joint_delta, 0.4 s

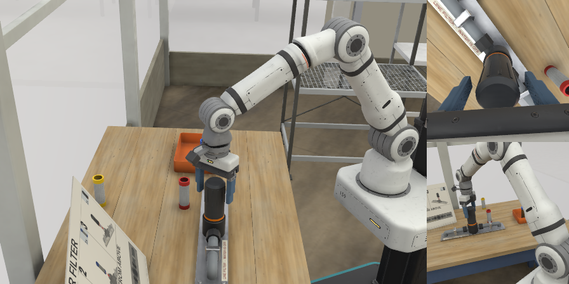R joints -1 31 88 0 61 149, 638 11 938, -1 -1 -100, 54 -84 0, 80. Torso joints 416. Camera 1075 988 1676, -35 -80 -48, -92 39 3

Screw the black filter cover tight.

R502464486510536500500
